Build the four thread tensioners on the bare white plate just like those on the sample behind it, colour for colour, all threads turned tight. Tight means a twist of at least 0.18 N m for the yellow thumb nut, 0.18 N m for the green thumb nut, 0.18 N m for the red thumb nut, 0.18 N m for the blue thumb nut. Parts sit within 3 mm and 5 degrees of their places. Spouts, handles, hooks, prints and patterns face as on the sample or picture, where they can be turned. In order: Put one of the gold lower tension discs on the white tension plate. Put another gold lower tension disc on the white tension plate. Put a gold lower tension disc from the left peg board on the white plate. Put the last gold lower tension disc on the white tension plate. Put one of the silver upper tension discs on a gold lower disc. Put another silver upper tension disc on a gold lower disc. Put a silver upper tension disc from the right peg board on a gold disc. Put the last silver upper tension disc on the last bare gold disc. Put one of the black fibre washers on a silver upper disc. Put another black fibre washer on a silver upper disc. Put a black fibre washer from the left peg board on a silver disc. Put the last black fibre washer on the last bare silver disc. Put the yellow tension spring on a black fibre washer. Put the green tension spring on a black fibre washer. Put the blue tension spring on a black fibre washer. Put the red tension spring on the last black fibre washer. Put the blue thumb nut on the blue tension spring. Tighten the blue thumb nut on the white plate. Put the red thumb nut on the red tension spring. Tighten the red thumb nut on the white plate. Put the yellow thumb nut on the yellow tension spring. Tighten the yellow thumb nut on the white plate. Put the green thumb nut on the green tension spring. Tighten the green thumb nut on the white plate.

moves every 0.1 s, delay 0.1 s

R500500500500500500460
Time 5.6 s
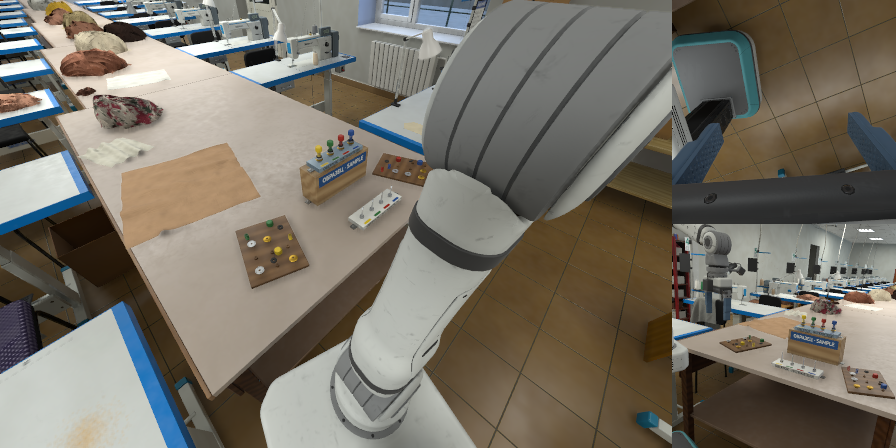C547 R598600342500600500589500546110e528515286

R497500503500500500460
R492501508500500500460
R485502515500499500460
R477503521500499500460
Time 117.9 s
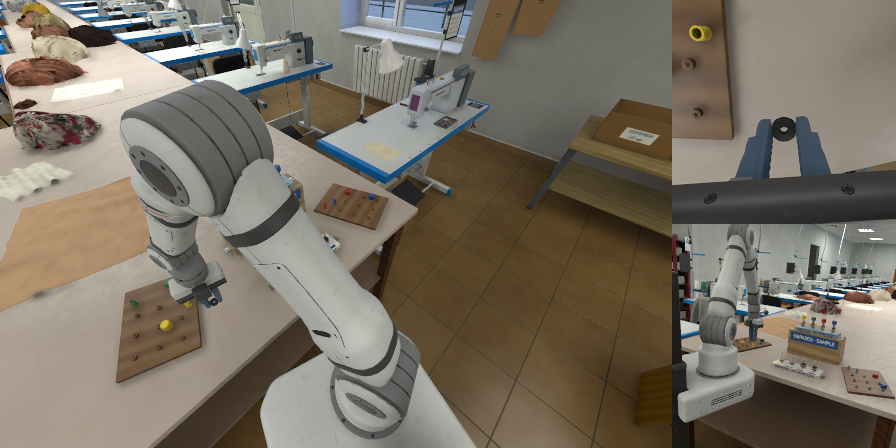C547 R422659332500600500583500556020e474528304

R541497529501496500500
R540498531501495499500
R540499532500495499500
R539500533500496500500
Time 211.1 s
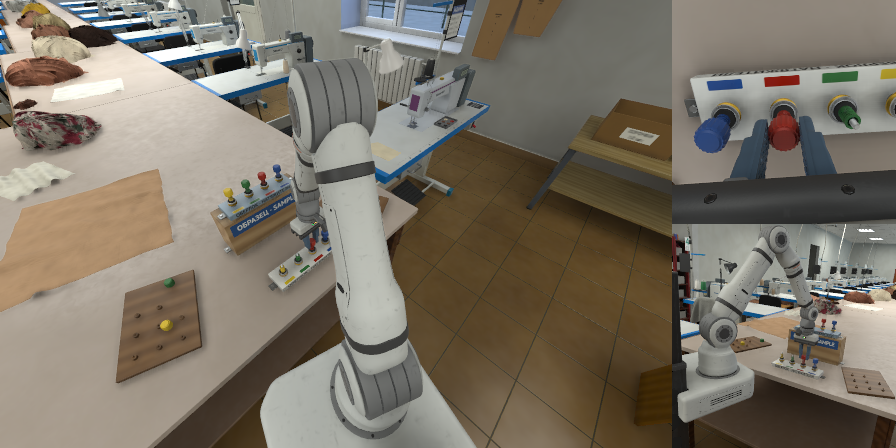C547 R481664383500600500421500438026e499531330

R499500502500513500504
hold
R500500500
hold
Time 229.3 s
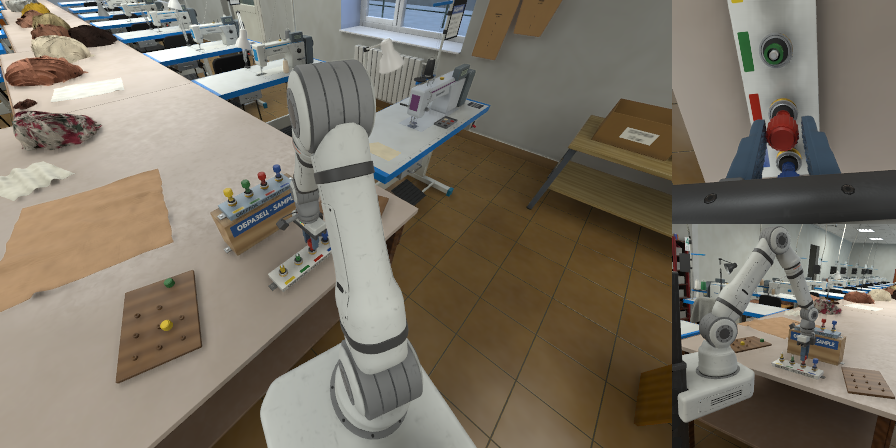C547 R481665383500600500423500564030e498531331

R500500500500444501500
R500500500500462500500
R500500500500482500488
hold
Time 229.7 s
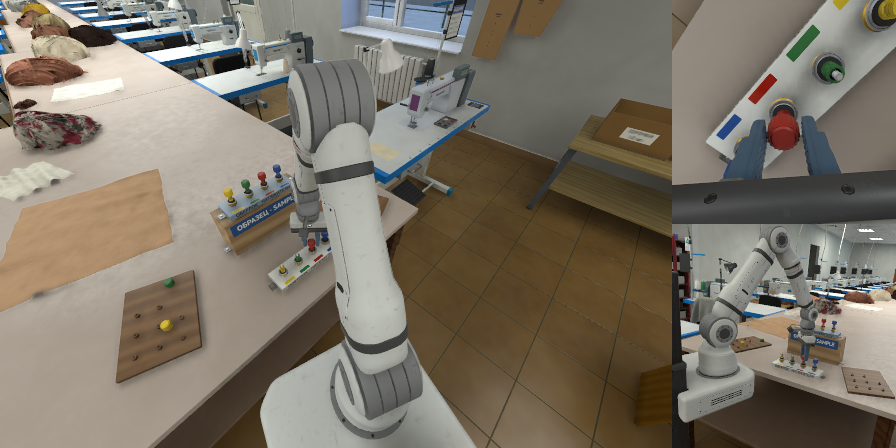C547 R481665383500600500400500490030e498531331

hold
hold
R500499500500500500500
hold
R500499500500500500490
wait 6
R500499500500523500500
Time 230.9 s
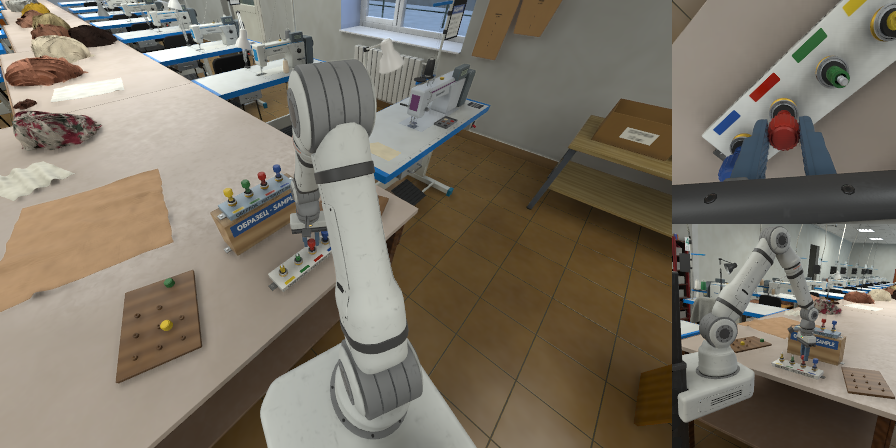C547 R481665383500600500401500488025e499531331

R500499500500547500500
R500499500500555500500
R500499500500555499500
R499499500500556499500
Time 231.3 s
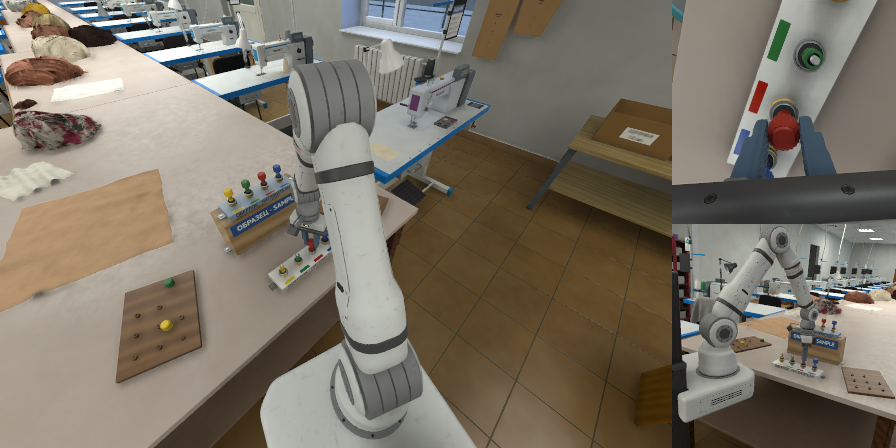C547 R481665383500600500414500550025e499531331

R499499500500556499500
R499499500500556500500
R499499501500556500500
R499499501500556500500
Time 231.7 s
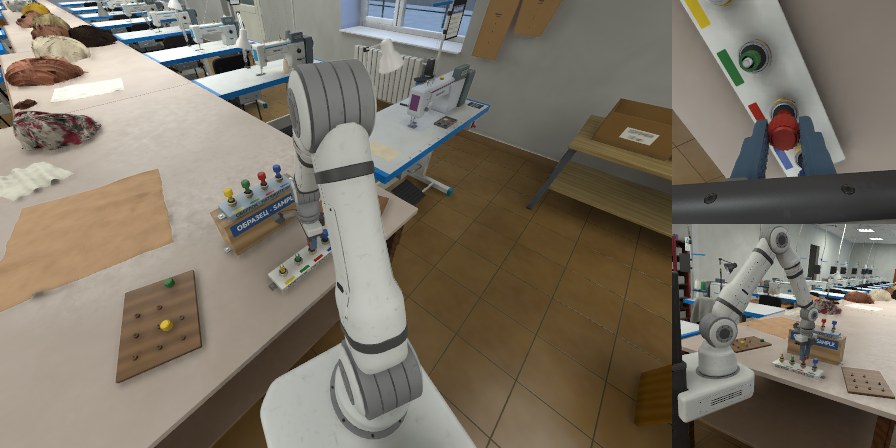C547 R481665383500600500470500595025e499531331

R499499501500556500500
R499499501500556500500
R499499501500556500500
R499499501500556500500
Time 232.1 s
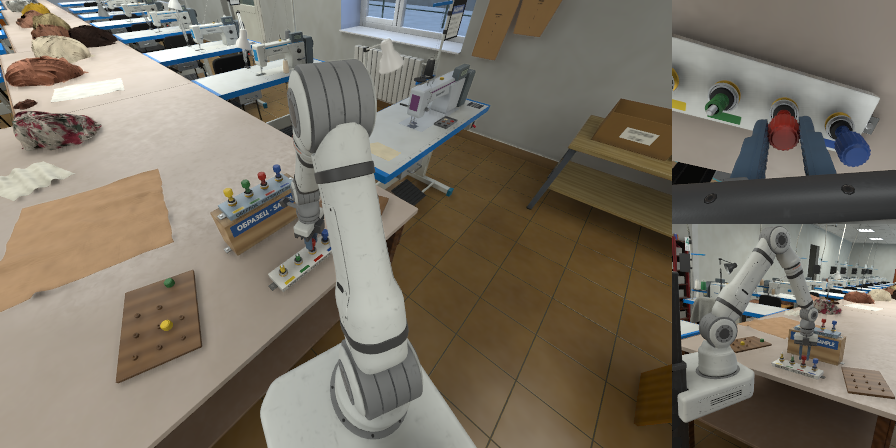C547 R481665383500600500559500581025e499531331

R499499502500556500500
R499499502500556500500
R499499502500556500500
R500499502500556500500
